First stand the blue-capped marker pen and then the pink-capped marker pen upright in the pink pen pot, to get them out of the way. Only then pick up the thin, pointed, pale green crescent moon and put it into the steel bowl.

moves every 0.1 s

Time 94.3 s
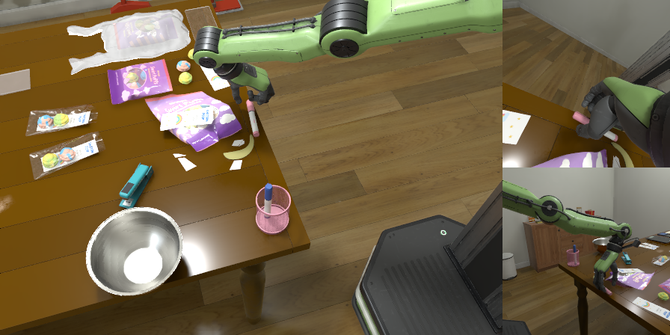C554 R495701452489599508598509518038t515521624i524573625m506573625r490540566e541628425

R500510500500500502500t500504500i500496500m500497500
R500507500t500512500i500489500m500489500
R500504500i500489500
Rt500511500i500488500m500489500
Rt500501500i499499500m500499500
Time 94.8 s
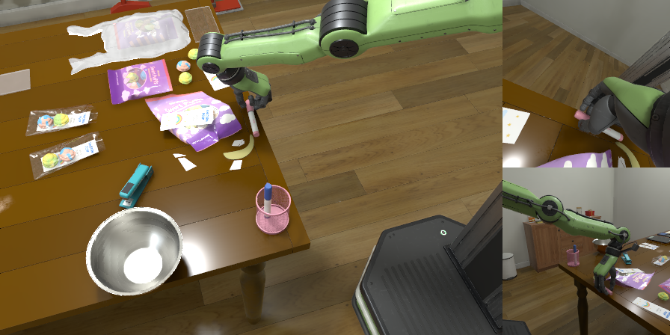C554 R495705452487599508598511518014t515532624i524561625m506562625r490540566e541627425

Rt501508498i499496499m500497499r500500498
Rt502516494i498494497m499494497r500500497
Rt502519493i499491497m499491496r500500497
Rt501512496i499493498m500493497r500500497
Rt500504499i500496499m500494498r500500497
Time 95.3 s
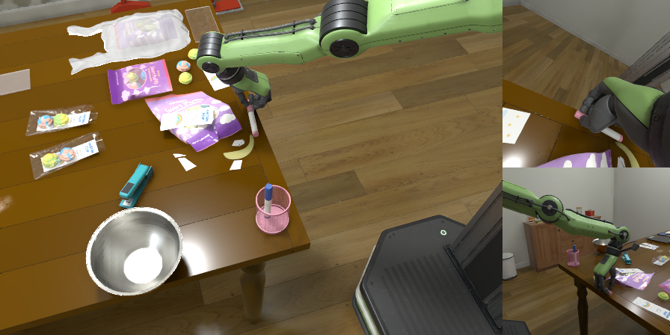C554 R495704452487599508598511518006t516539622i523558624m506561624r490540562e541627425

Rt499498501i500499500m500496499
R499500500501499500500m500497499r500501499
R498499500502497500500t499502500i500499500m500497499
R498498500503496501500i500499500r500500501
R499496500504494502500t500504499
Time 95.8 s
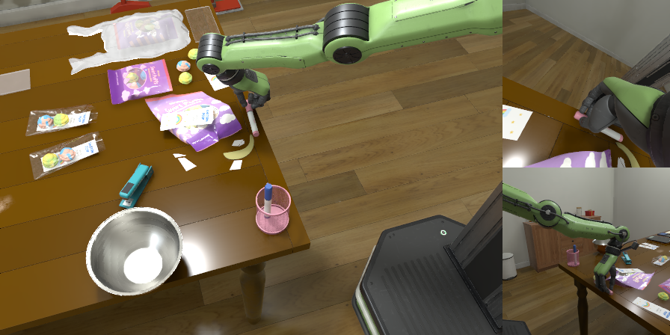C554 R494704452486599510597512521006t515537623i524557625m506558624r490541561e543632425

R499494500505492504500i500498500m500498500
R500493499505491506500t501503499
R499491499505490509500t501504499i499498499m500498500
R498492498504491509500t500498501i500501500m500501501r500500505
R499496499502495505500t500504499i500498499m500498499r500500503
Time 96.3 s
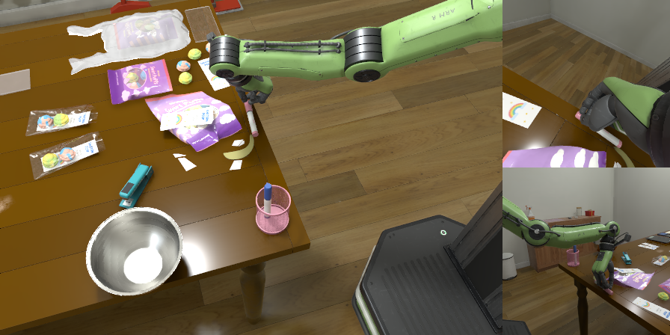C554 R493700452472595515590520538000t516541622i523555624m506556624r490541563e555647429

Rt500495502i501503501m500502501r500500504
Rt500503499i500499500m500498499r500499500
Rt500503499r500500499
Rt500499499i500503500m500502500r500500499
Rt500487502i500510501m500510502r500500501
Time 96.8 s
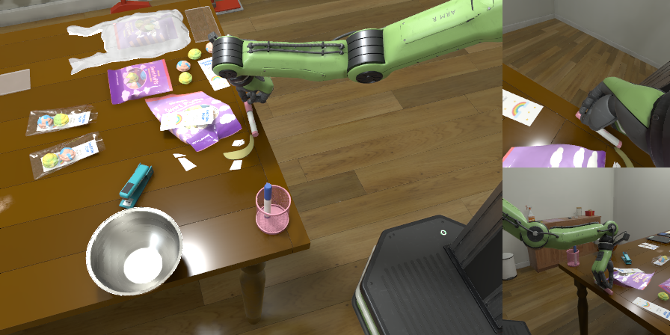C554 R493700452471595515590521539000t515543622i523556624m506555623r490540564e556648430

Rt500482502i500513501m500514502
Ri500510501
hold
hold
hold
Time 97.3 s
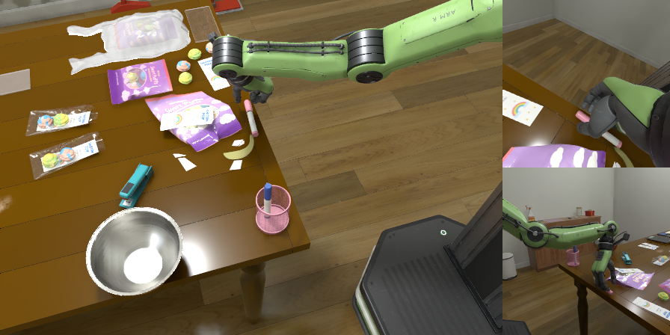C554 R493700452471595515590521539029t515525624i524569626m506569626r490540566e556648430

hold
R498501501499501499500
R497502503498503497500
R496502503497505496500
R497502502496506495500
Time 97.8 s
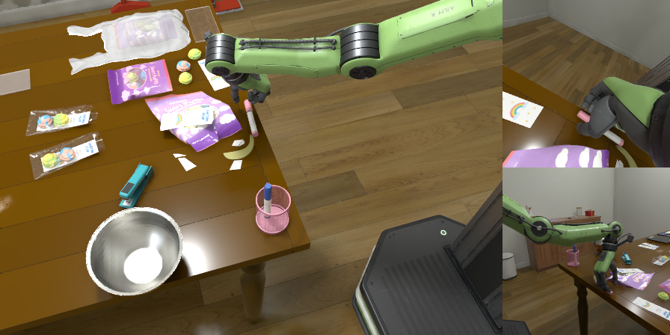C554 R492701453476596513592518534030t515525624i524569626m506569626r490540566e552644428

R499502501495507494500
R501501500495508494500
R503502499495507495500
R504504498496505497500
R503507498497503499500
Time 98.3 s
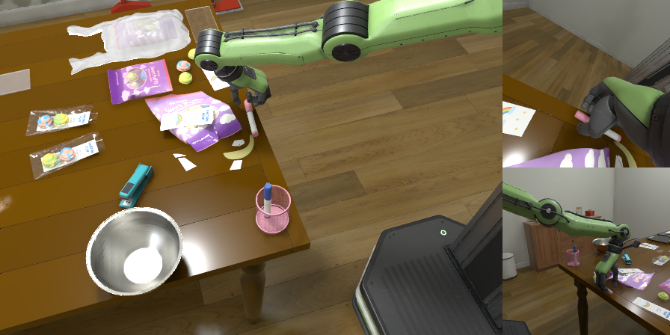C554 R493703453486599507597512522030t515525624i524569626m506569626r490540566e542630425

R502509499t500505501i500494500m500494500
R501507500500500501500t500511501i500488500m500488500
R500505500t500509500i500491500m500491500
Rt500508498i500495499m500496499
Rt501514495i499494498m500493497r500500497
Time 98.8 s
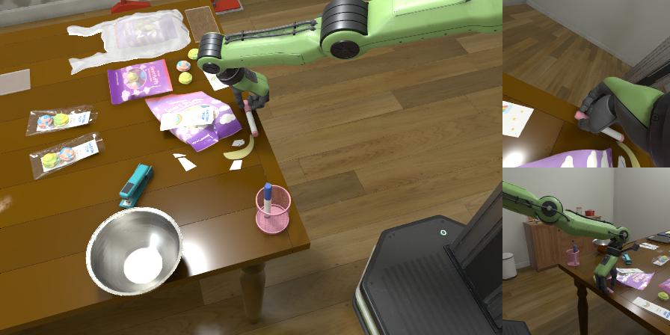C554 R494705452485599507597513521013t516533624i524560626m506561626r490540566e541628425

Rt502521492i498490496m499490495
R500501500500500500500t501518494m499489495r500500497
Rt500511497i499493498m499492497r500500497
Rt500510497m500493497
R500501500r500500497
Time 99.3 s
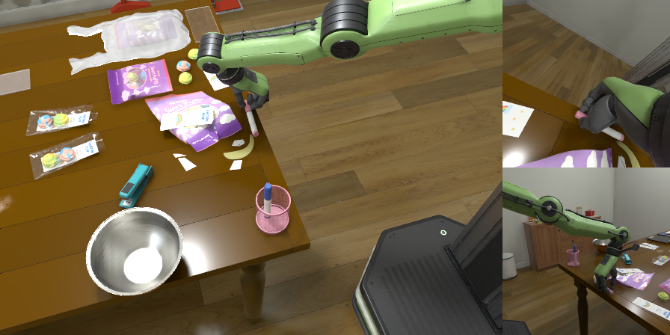C554 R494705452485599507597514521009t515536624i524559626m506559625r490540561e541628425

R500499500
R500497500500500499500
R500495500t501512496i499493497r500502499
R500493500500500499500t501514496i498491497m499491497
hold
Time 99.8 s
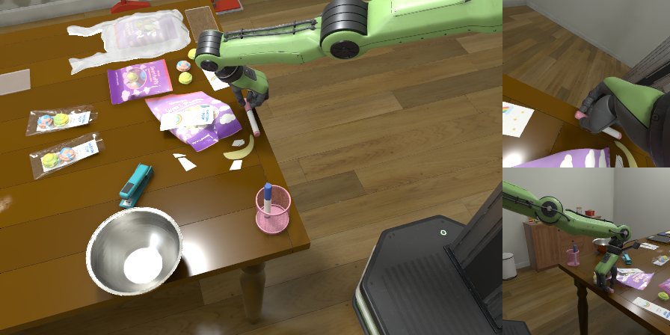C554 R493703452486599507597512521008t515536624i523558625m506559626r490542558e541628425

Rt502516495m499490496r500501499
Rt503517494i499490497m500490495
R500499500r500501498
Rt502515495i499492497m500491496
Rt502514495m499492496
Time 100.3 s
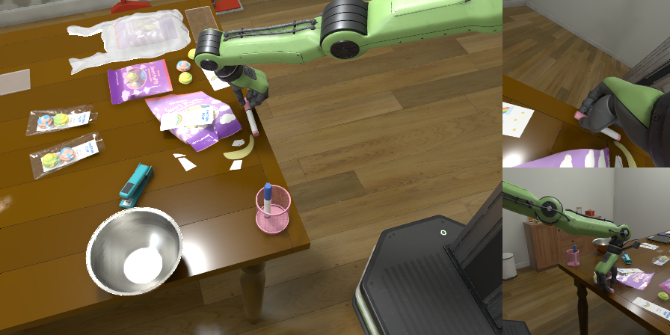C554 R493703452486599507597512521008t515535624i524557625m507559625r490543556e541628425

R499500500t501512496i499494497e501507501
R499501500i499494498m499493497e501510501
Re501507501
R500499500500500500500t502513496i498493498
Rt501510497i499494498m500494497
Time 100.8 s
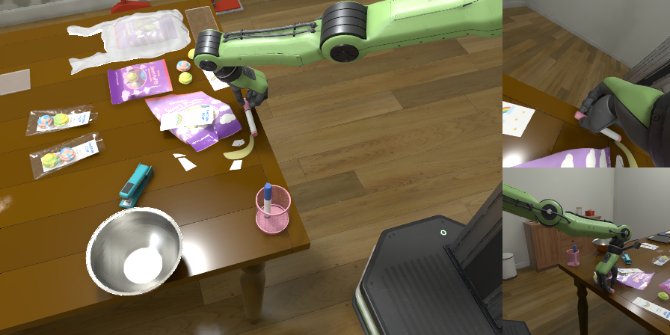C554 R493703453487599507597512521008t515535624i524557626m506558625r490543556e541630425

Rt501506498i499496498m500496498r500499501
hold
R500500500i499497499r500499503
R501500501498500499500
R502501501497500499500r500499503
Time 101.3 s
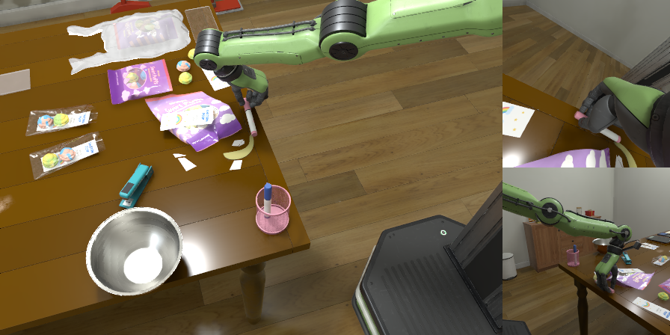C554 R494703453487599505597511521009t515534624i523558625m506558625r490542559e541629426

R504502501497500498500
R505503501499500498500
R506502502500500498500
R505502502500500498500
R504501501
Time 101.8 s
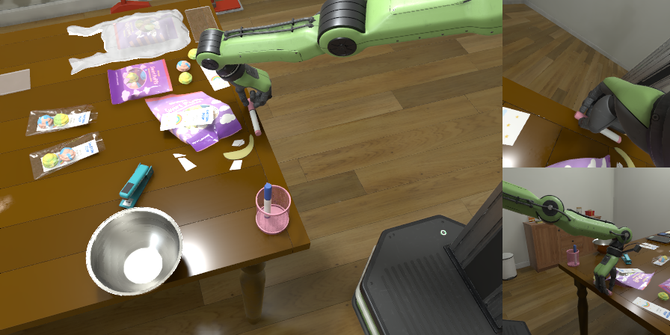C554 R496704454490599504597509521009t515534624i523558625m506558625r490541560e540627426

R502501500500500499500t500505499i500497499m500497499
R501500500t500502500i500499500m500499500
Rt500499500i500501500m500501500
Rt500498500i500502500m500502500
Rt500497500i500504500m500504500
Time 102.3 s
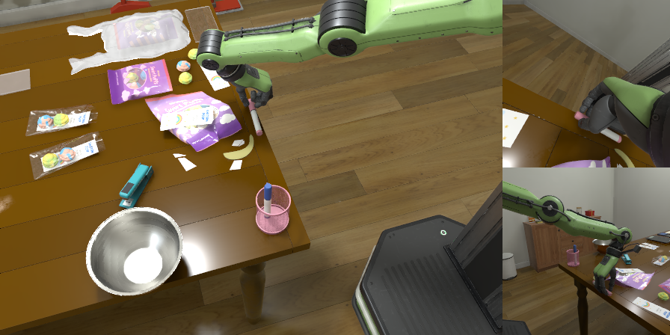C554 R496704454491600504597508521012t515532625i524559625m506560625r490541560e540627426

Rt500496500i500505500m500505500
Ri500505500m500505500r500499503
Rr500499504
Rt500499500r500499504
hold
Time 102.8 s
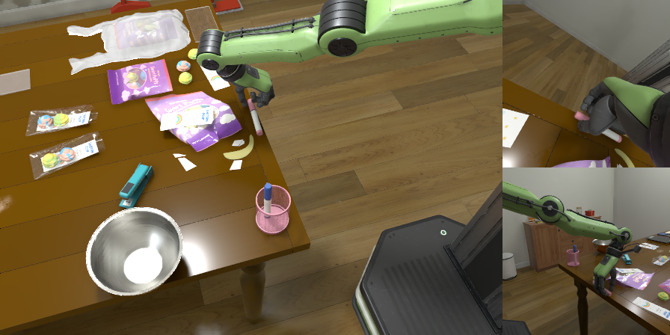C554 R496704454491600504597508521021t515529625i524565626m506565625r490540565e540627426

hold
R500502499r500500501
R499504499501500501500
R499504500
R500502500
hold
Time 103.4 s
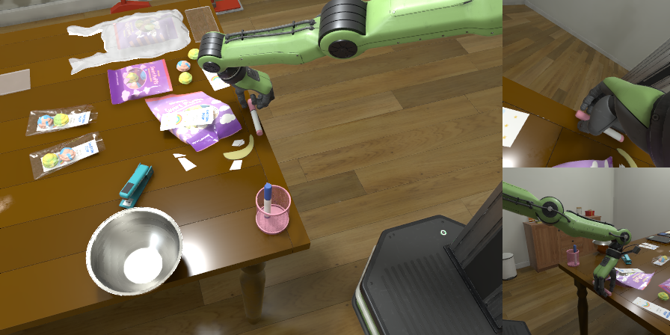C554 R496706454490599504597509521022t515529625i524565626m506565625r490540566e541628426

Rt500505500i500495500m500496500
Rt500506500m500495500
Ri500494500m500495500
Rt500501500i500495500m500495500
Rt500505498i499497499m500498499
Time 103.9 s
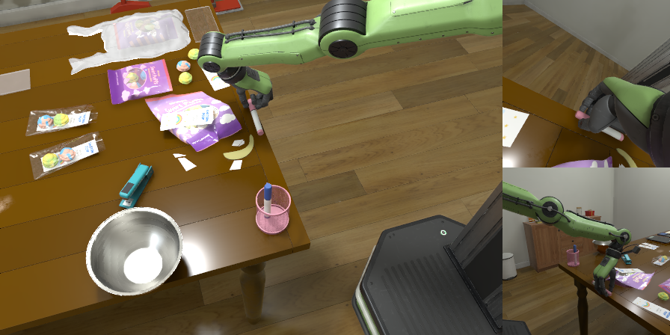C554 R496706453490599504597509521013t515532625i524559626m507560626r490540566e541628426

Rt501514495i499494497m499495497r500501498
Rt502522492i498492496m499492496r500500497
Rt502521492i498490496m499491495r500500497
Rr500500497
Rr500500497
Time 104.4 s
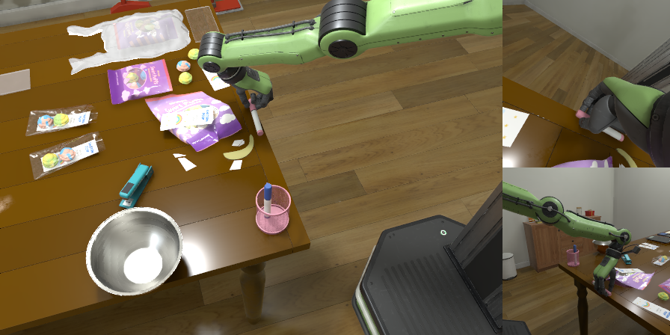C554 R496706453490599504597509521010t515535624i523560625m506560625r490540562e541628426

Ri499489496m500491496r500500497
Rr500501497
R499497500
R498493499499500499500t502519493r500501497
R497487499498500499500
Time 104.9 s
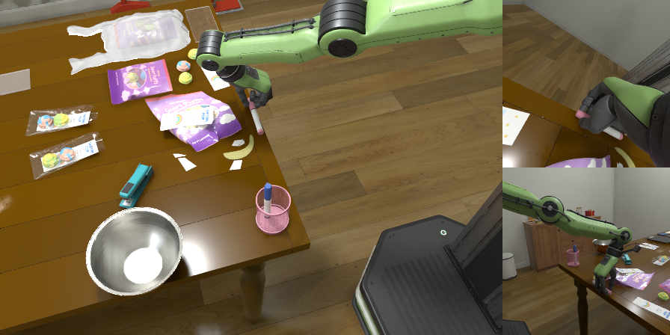C554 R496704453490599504597509521010t515535624i524560625m506561625r490541557e540628426

R493481498497499499500
R485478496499495502500r500501499
R478476493500491506500
R475479489502487510500
R474481486502484513500
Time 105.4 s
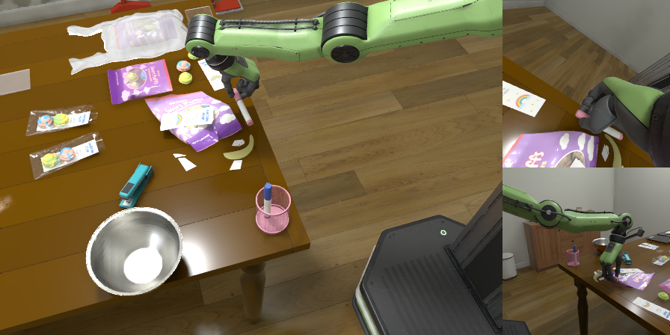C554 R486692449480598501592518535010t515535624i524560625m506561625r490543556e542631426

R477485482503483515500
R481487480503483516500
R486490476504482517500
R490490474503481519500
R495490471503481520500
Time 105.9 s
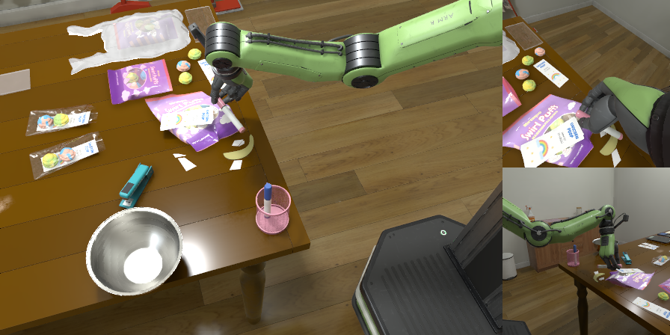C554 R477686437451587495566540564010t515535624i524560625m506561625r490543556e553648426

R499489469503480521500
R503489467502480521500
R506488466501480521500
R509488466501479522500
R512487466501479522500
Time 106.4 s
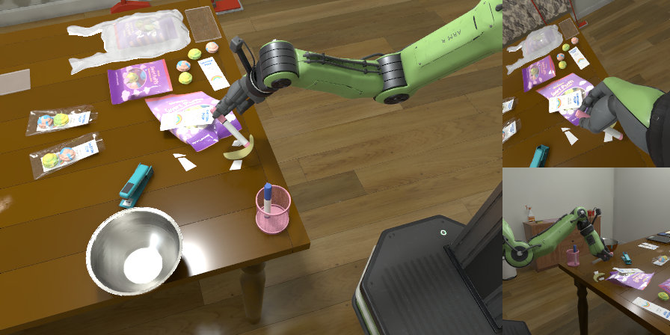C554 R479679420427563475519554582010t515535624i524560625m506561625r490543556e572663429

R515486465500479521500
R517486465500479521500
R518486466499479522500t503519493r500501500
R520485466499479522500
R522485466499479521500
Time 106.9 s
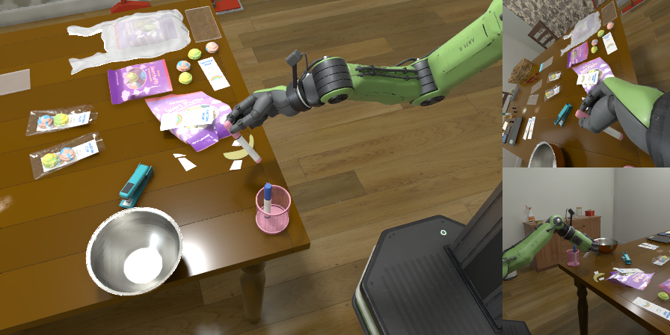C554 R489670401423533445466552579010t515535624i524560625m506560625r490543556e594671435

R523485466499480521500
R524486467499480522500
R524487468499481522500
R524489470499484522500
R524491473499486521500
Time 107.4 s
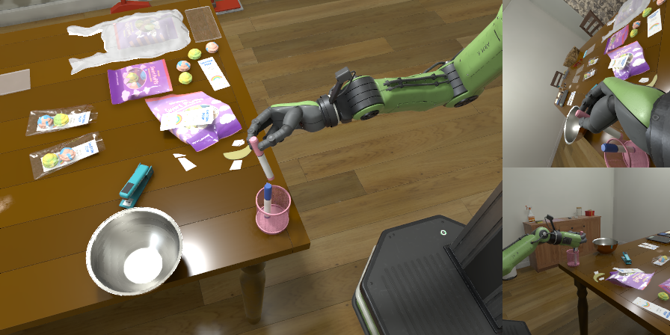C554 R502662384438505422426531560010t515535624i524560625m506560625r490543556e612673437

R523495477498490520500
R521496481498493519500
R516497487499496515500
R511498492499498511500
R505499497499499506500
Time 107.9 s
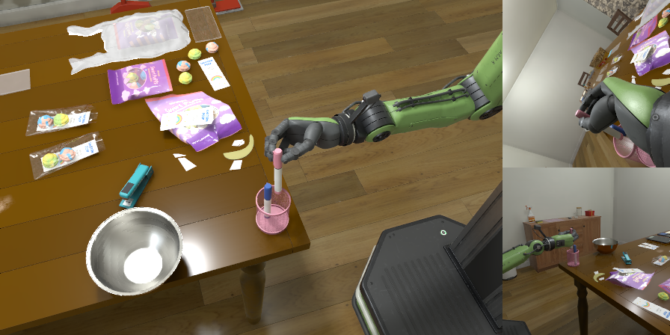C554 R511660376447487416415511552010t515535624i524560625m506560625r490543556e624675429

R502499499
hold
hold
R502505500500500501500
R504512500500500502500
R503519500
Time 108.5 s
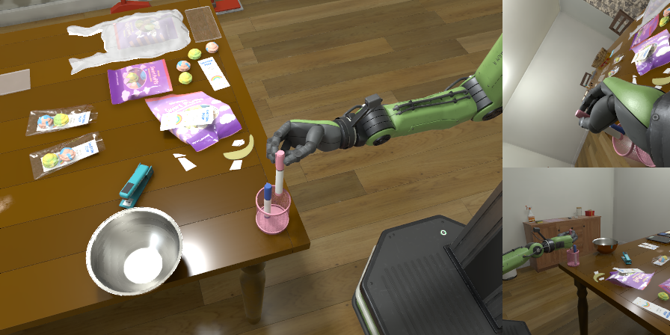C554 R512662376448486416415509552010t515535624i524560625m506560625r490543556e626675428

R501524500
R500529500499501500500
R499532500t503519493i497488496
R499528500499501500500
R499523501499501499500
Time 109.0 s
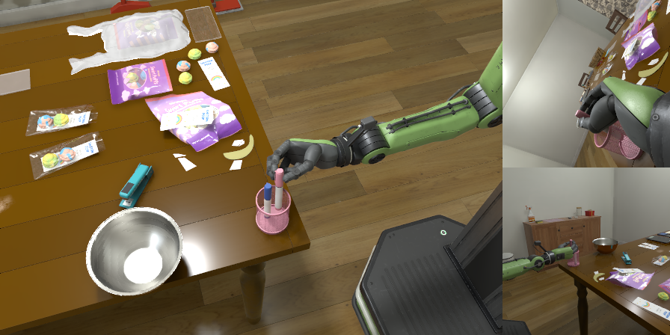C554 R512676376446484417416509553010t515535624i523560625m506560625r490543556e627676424

R500517500
R500511499501501500500t503514495i499491497m500493497
R500506499t501505499i500497499m500498499
R500503500t500499500i500501500m500501500
R500502500501500500500t500498500i500502500m500502500
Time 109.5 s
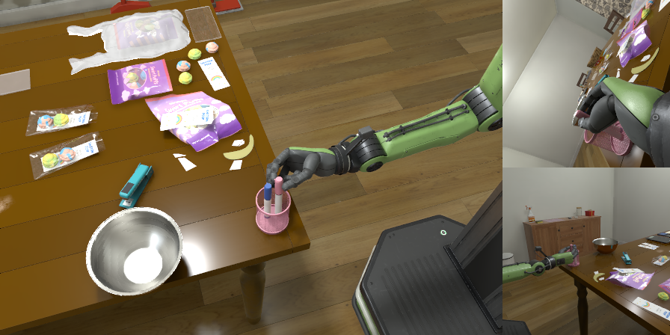C554 R511682376445485418416509554012t515534624i524560626m507561625r490543556e627677422

Rt500497500i499503500m500503500
Rt500496500i500504500m500504500
Rt500490500i500510500m500510500r500498504
Rm500508500r500497506
Rr500497507
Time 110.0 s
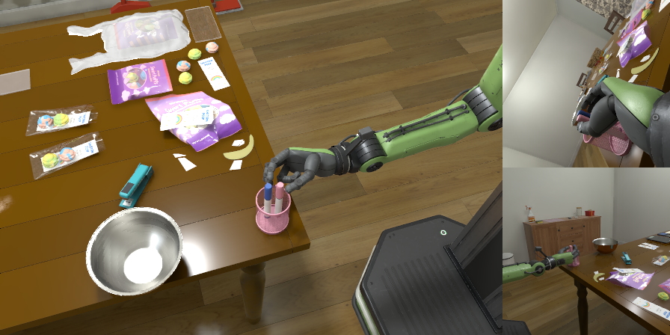C554 R511682376445486417416509554031t515524624i523570626m507571625r490541559e627677422

Rt500497500r500499506
Rt500496500i500504500m500504500
Rt500496500
Rr500500501
hold
